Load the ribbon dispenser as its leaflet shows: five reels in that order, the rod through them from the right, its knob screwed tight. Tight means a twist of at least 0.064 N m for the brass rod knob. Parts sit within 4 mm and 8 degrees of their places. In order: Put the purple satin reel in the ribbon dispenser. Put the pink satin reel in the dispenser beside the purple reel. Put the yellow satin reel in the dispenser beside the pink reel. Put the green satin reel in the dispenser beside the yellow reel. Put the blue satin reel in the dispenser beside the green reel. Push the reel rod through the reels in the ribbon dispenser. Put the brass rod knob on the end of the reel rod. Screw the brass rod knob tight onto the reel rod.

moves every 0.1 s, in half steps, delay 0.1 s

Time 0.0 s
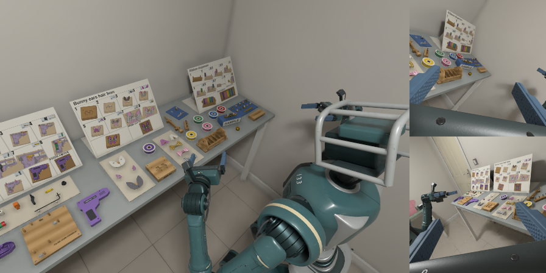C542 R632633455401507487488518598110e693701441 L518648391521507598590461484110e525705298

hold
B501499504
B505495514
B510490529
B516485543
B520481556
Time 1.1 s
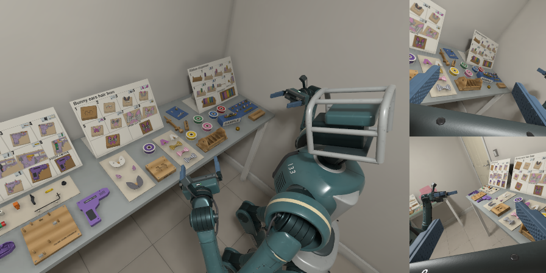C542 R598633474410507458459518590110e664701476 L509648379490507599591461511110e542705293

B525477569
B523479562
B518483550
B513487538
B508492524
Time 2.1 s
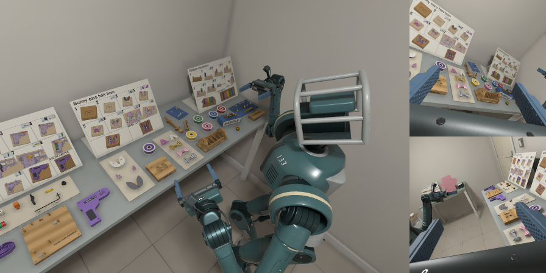C542 R567633482423507437438518577110e626701502 L504648367466507594585461534110e559705292

R482498497502502499500
R462496493505504496497
R437498489509506495500
R420506487512510492494
R405522485512512489500
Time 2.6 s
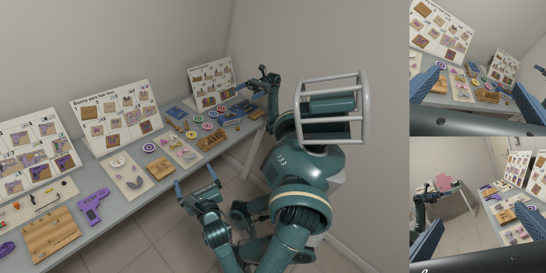C542 R557633480421512439441517579103e625697505 L504648367466507594585461534110e559705292

R395536483514512488490
R392552483514512488500
R391564484514512488489
R389570482514512488500
R389570482514512488493e463460524
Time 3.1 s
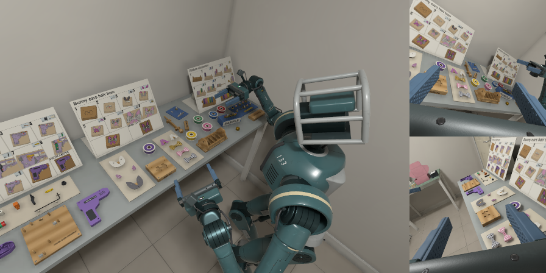C542 R530645476418528450451512586081e625687512 L504648367466507594585461534110e559705292

R392570485511512488500e440476513
R392572485511512488497e419498499
R392572485512512487500e407512485
R393574484512512487500e403524471
R395574483511512488500
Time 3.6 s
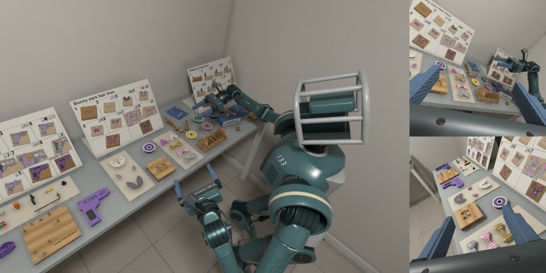C542 R502664471418542461461508592072e608682514 L504648367466507594585461534110e559706292

R396576484509512486500
R396576484509510486500
R398576483509510486500
R398578483510510484500
R401576483508510485500
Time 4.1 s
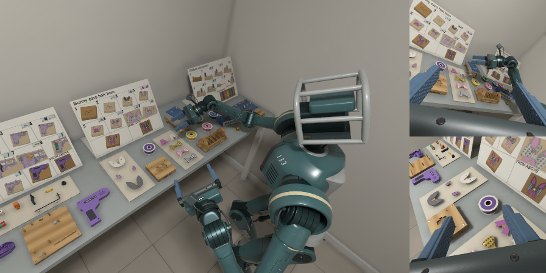C542 R476683467421555473470504595072e585687503 L504648367466507594585461534110e559705292

R407574485508510488500
R416570486506508489500
R429562488506508489500
R443552489505506490500
R459540493503504495500
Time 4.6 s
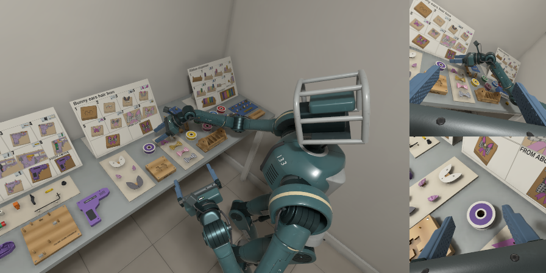C542 R454702463426565482477500597072e567686489 L504648367466507594585461534110e559705292

R473526494502502496500
R487514498
hold
hold
hold
R493516498
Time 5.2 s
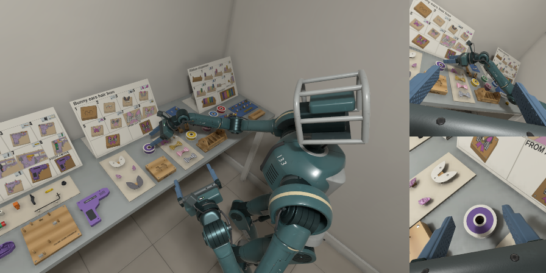C542 R450706462428567483478500597072e562684483 L504648367466507594585461534110e559705292

R488532495
R484546490
R484550490500502500500
R488546495
R493536498
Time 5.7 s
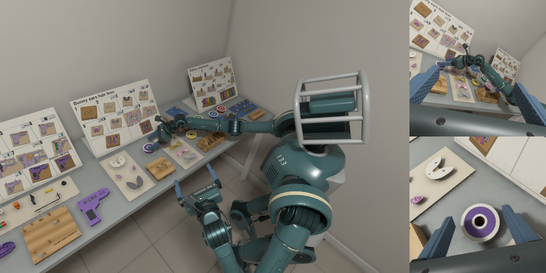C542 R447715461428567484478500598072e560685480 L504648367466507594585461534110e559705292

R498526501
R500518500
hold
hold
hold
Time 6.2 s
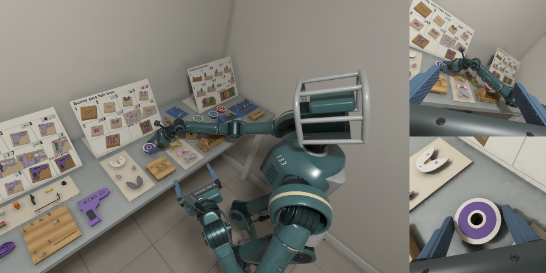C542 R446721461428567484478500598072e560687478 L504648367466507594585461534110e559705292

R500500500498500501489
hold
hold
hold
R500498500
R503490497497502500495
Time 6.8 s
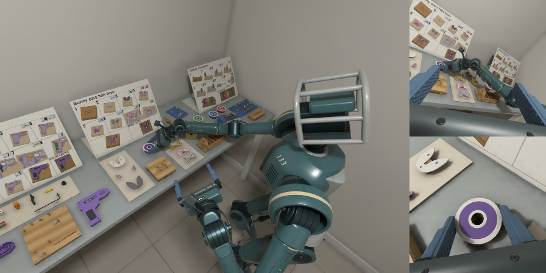C542 R446721461427567484478501598065e561687478 L504648367466507594585461534110e559705292

R505478493492506497500
R514464485478514493500
R523452477465520488500
R533444468450528482500
R540438460441536477500
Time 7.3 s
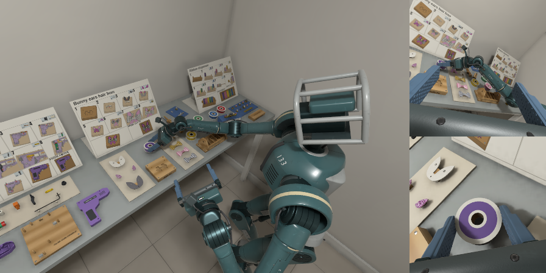C542 R449714458429568480488515598065e561687479 L504648367466507594585461534110e559705292

R544436456434540473500e503514492
R546434455433544468500
R547436454433544463500
R547436451436544460500
R547436451438546459500
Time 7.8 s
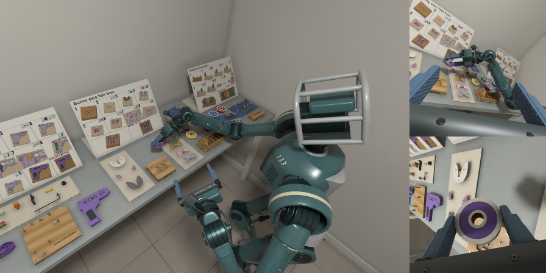C542 R460698447437569466531563571065e562690478 L504648367466507594585461534110e559706292

R546436452441546456500
R541442459448540458500
R536452466457534463500
R526466475469526471500
R517476483480518480500
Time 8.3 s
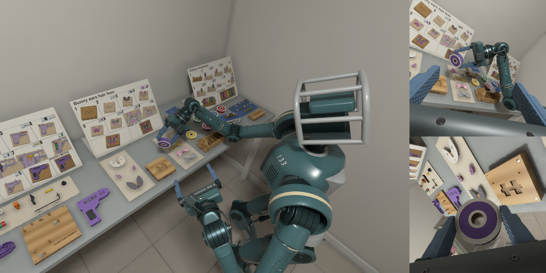C542 R471682437447571454573566519065e559689472 L504648367466507594585461534110e559705292

R508488491491508489500
R503496497497502497500
hold
hold
B499499498
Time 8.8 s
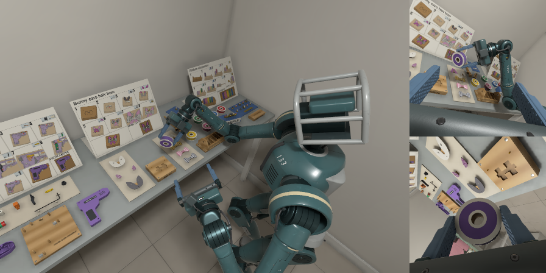C542 R473679434450572451580560507065e557688470 L504648367466507594585461534110e559705292

B498494493
R500500500 B495487486
B492480479
B489474472
B488470467
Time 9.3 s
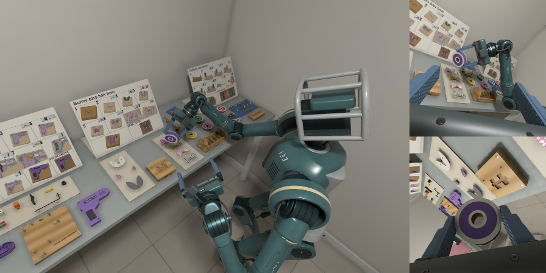C542 R479679446448572454580560503065e563688476 L507648377470507595587461530110e558706298

B487466464
B486464462
B486465462
B486466463
B488470467
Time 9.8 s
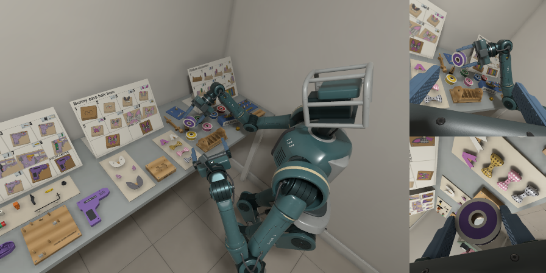C542 R501679478442572461579560493065e587688496 L519648407483507598590461518110e559706320

B489474471
B492480478
B494485484
B497492492
hold
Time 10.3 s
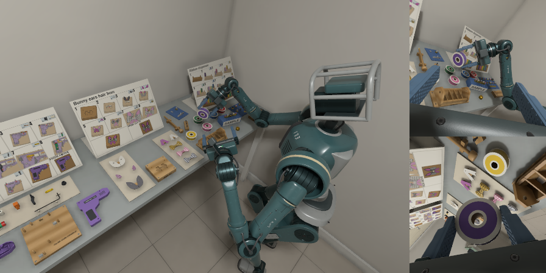C542 R517679497439572466578560486065e606688509 L528648425492507599591461510110e562705337

hold
hold
hold
R502502499499502498500
R503512492492506494500
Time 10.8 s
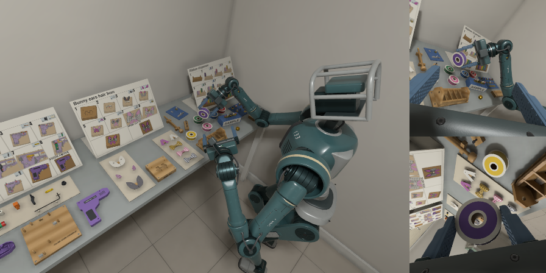C542 R516679497439572466579560486065e607688509 L528648424492507599591461510110e562705337

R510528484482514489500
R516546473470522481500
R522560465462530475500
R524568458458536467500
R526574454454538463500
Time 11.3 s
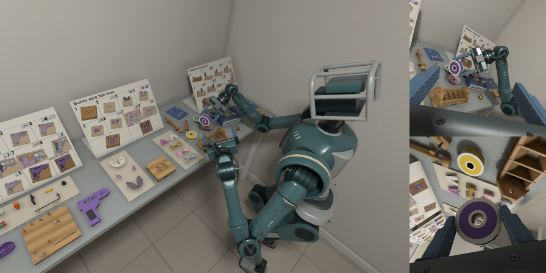C542 R521692490445573460581537455065e610697503 L528648425492507599591461510110e562705337

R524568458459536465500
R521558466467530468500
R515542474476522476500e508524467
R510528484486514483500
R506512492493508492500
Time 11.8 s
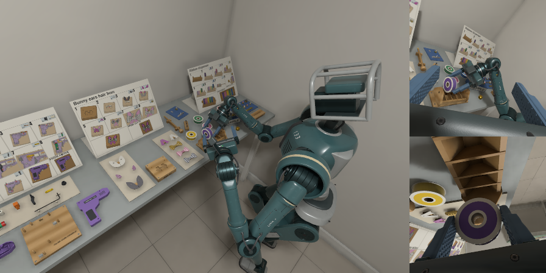C542 R526704481452574452572503431065e613704495 L528648425492507599591461510110e562706337

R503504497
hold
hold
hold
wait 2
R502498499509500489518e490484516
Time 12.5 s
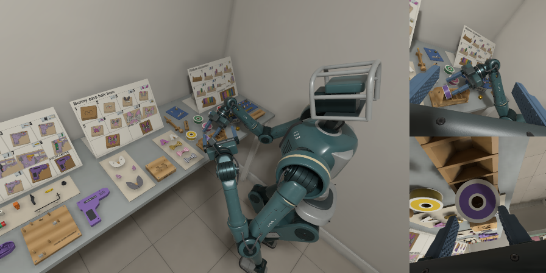C542 R526705481452574452571500429060e613705494 L528648425492507599591461510110e562706337

R502498496520500480520e481468533
R503500497526500475500e474454544
R504506499529500472500e472452535
R504508502529502472500e470448529
R504512502528502471500e467448520
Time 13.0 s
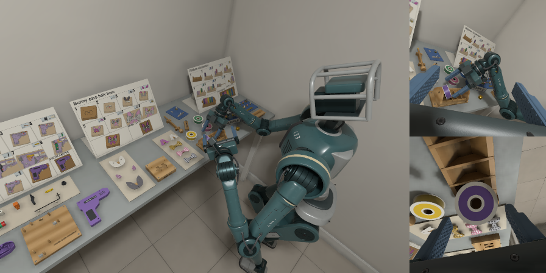C542 R527706480468589468571500430080e609697501 L528648425492507599591461510110e562706337

R504518505528500471500e469448516
R504522505527500474500e468452506
R503522503526500475500
R503518503523500477500e472466490
R503514503514500485500e482474497
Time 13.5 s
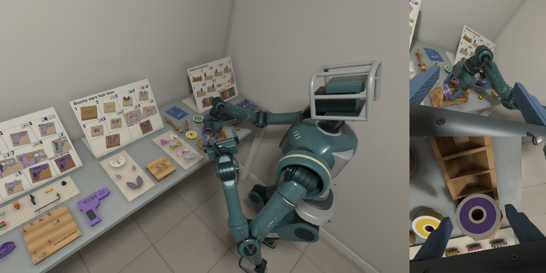C542 R528711481491599492571500429080e601685503 L528648425492507599591461510110e562705337

R503508503e495488507
R501504502e502496506
R500502500500500500500
hold
hold
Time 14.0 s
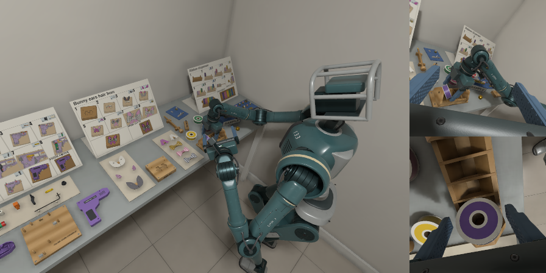C542 R528712482496600496570500429080e599681504 L528648425492507599591461510110e562705337

R500500500500500500481
hold
hold
hold
R500498500
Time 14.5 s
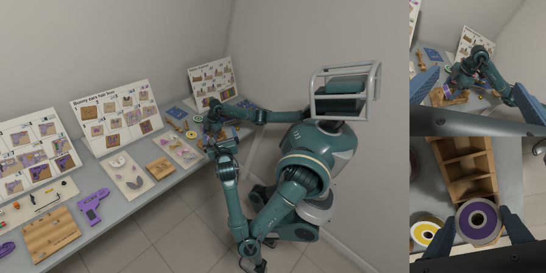C542 R528712481496600496571500429065e599681503 L528648425492507599591461510110e562705337

R500492500497500503500
R500486500494500505496
R499482498489500512500
R497482497483498517500
R497486497474498525500
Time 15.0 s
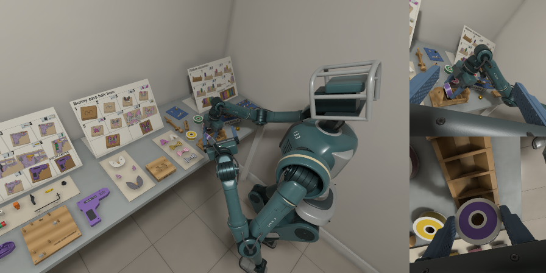C542 R528709481490599490571500429065e600682505 L528648424492507599591461510110e562705337

R497490497468500530500
R499492496464500534500
R498492494463498537500
R497492497466498535500
R497492497471500528500
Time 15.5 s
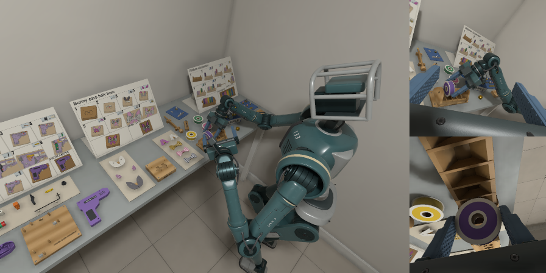C542 R527707480463585463571500430065e612693510 L528648425492507599591461510110e562705337

R499494498480500520500
R500496500488500513500
hold
R500500500497500503500
hold
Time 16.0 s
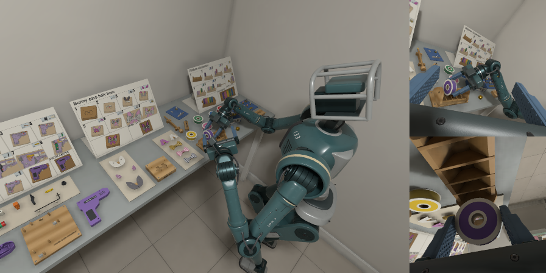C542 R527705480452574452571500430065e619700510 L528648425492507599591461510110e562705337

hold
R493504492
R485508486502502499500
R487516488
R495522494
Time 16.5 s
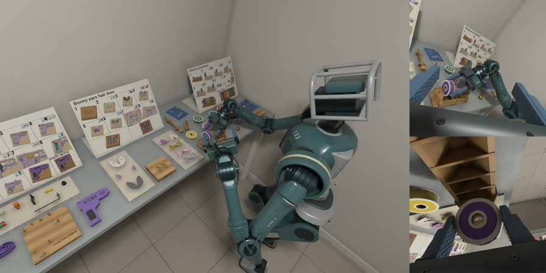C542 R525707478452574452571500429065e618700509 L528648425492507599591461510110e562705337

R499526498
R500526500
R501524502
R501522502
hold
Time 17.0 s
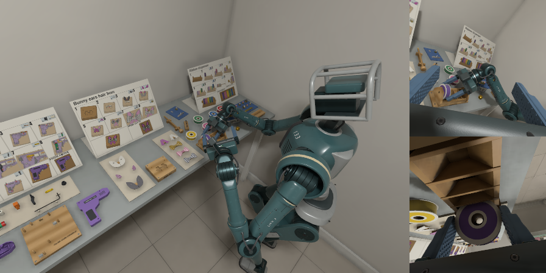C542 R525713478452574452571500429065e620702508 L528648425492507599591461510110e562705337

R500506500
hold
hold
R500500500500500500512
hold
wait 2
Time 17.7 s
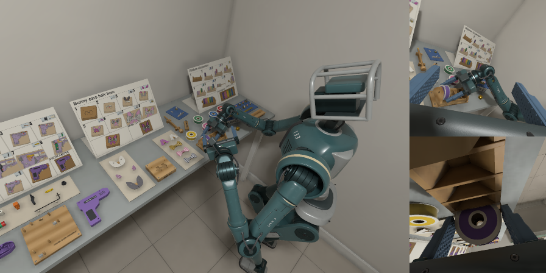C542 R525714478452574452570500429073e620703508 L528648425492507599591461510110e562705337

R500492500
R500476500500498500500
R501452504504494505500
R501434510512486511500
R503428521523476520500
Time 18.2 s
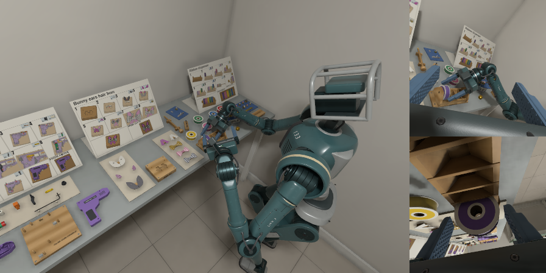C542 R525709478452574452572502430077e619701509 L528648425492507599591461510110e562705337

R505434530535464528500
R506452537543452534500e500470534
R506476543551444538500e510478533
R507496547555440539500
R506510550558438539500
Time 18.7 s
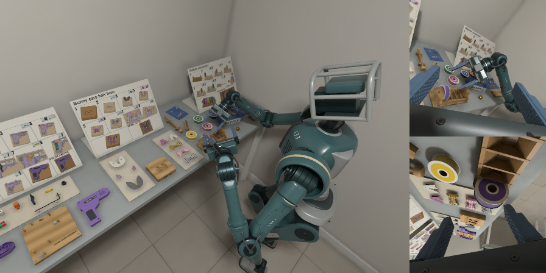C542 R526696488448575460585544472077e619692519 L528648424492507599591461510110e562706337

R508520549558438537500
R507524547560438535500
R507524547563438533500
R508524549563438530500
R508524549563436527500
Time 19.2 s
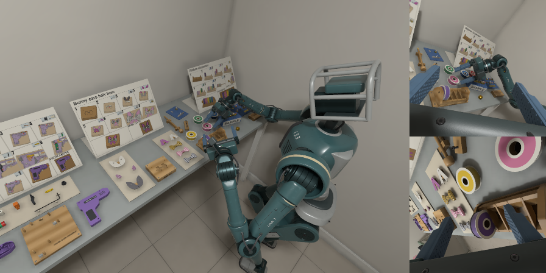C542 R528700499443576469566564539077e626690526 L528648425492507599591461510110e562706337

R508524549562436526500
R507522547562436523500
R508522549564436521500
R508518546561440518500
R507514542554448514500
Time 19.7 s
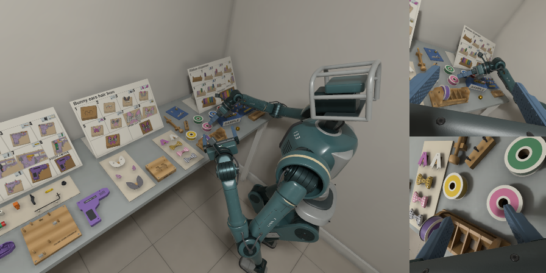C542 R530706512441578479513535593077e633686532 L528648425492507599591461510110e562706337

R503508531543458510500
R503504521529470506500
R503502513518482503500
hold
hold
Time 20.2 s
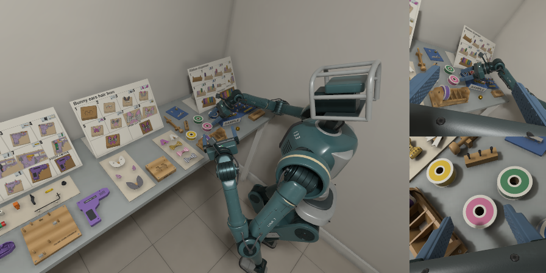C542 R531708519440579486479501598077e637682535 L528648425492507599591461510110e562706337

R500500500
hold
R496508498
R486522496
R478538493
R475544493
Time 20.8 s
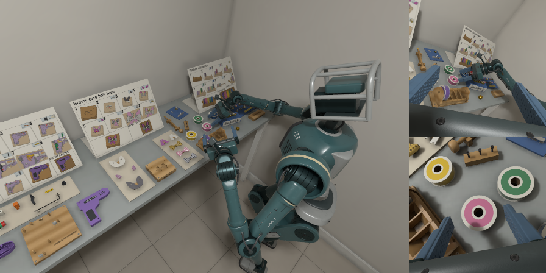C542 R529711519440579486478500598077e636683534 L528648425492507599591461510110e562706337

R481544493
R487538498
R494530500
R498520501
R500512500
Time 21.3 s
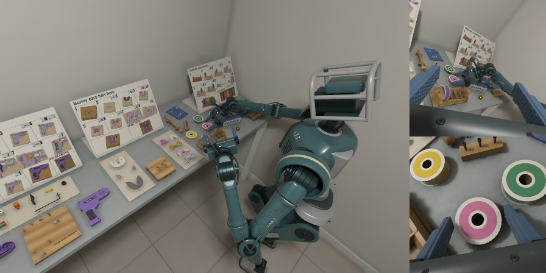C542 R526721518440579486478500598077e633687531 L528648425492507599591461510110e562706337

hold
hold
R500500500
hold
R500500500500498500484
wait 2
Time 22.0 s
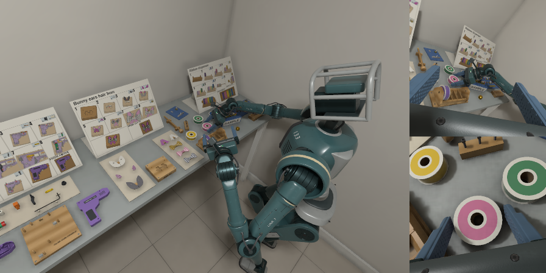C542 R526722518440579486477500597070e633687531 L528648425492507599591461510110e562706337

hold
hold
hold
R502494499498502501500
R500486497494506500500
R501478492486514499500
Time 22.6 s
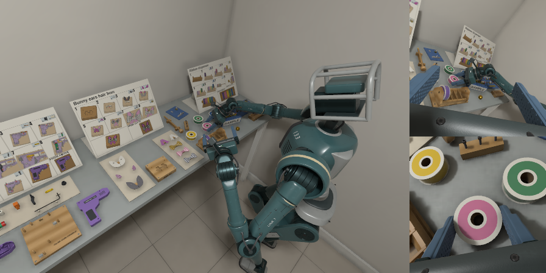C542 R526721518440579486478501598065e633687531 L528648425492507599591461510110e562706337

R500468484476524497500
R503464476462536493500
R502462469448546492500
R504462465440554489500
R504460462437556486500
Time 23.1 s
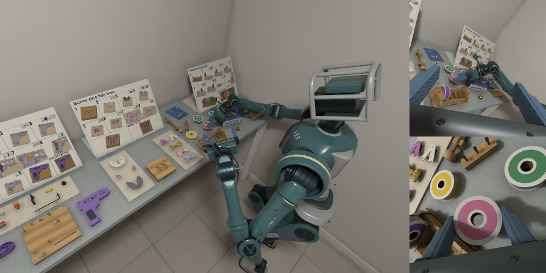C542 R526713512439576479509532594065e633688530 L528648425492507599591461510110e562706337

R506456461435558483500
R506454461433556481500
R504452462433556478500
R504452462432554474500e480514480
R506454461433552471500
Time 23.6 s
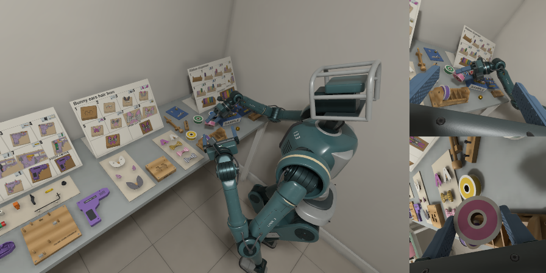C542 R527701502438571468556570545065e631691527 L528648425492507599591461510110e562706337

R506460461434552470500
R504468462434552467500
R504484462434550464500
R505508464435548461500
R506532461436546460500
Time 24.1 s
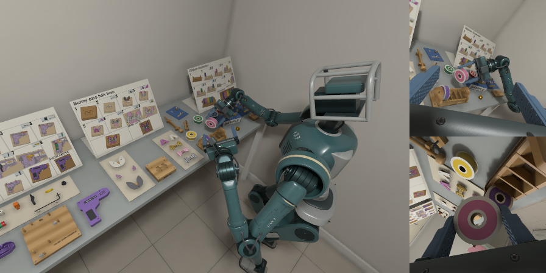C542 R529693492440566455580554473065e626695522 L528648425492507599591461510110e562706337

R504548465442542461500
R503552470449536462500
R503546476460530469500
R504534483472520477500e506524473
R502520490484512488500e504514480
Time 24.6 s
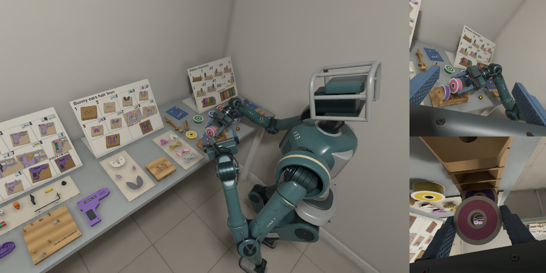C542 R530705484444562445574506433065e628703514 L528648425492507599591461510110e561706337

R500508497
hold
R500500500500500500500
hold
R499502498
R495506494502502499500
R493510492
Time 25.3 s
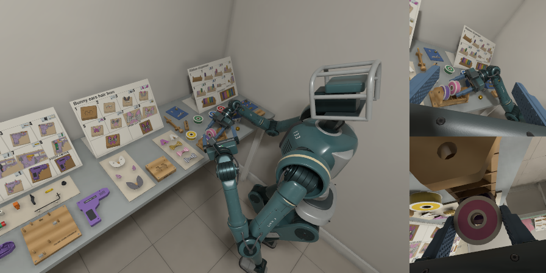C542 R530707484444561444571500430065e628705511 L528648425492507599591461510110e562705337

R496512495
R500518500
R500524500
R500526500
R500522500
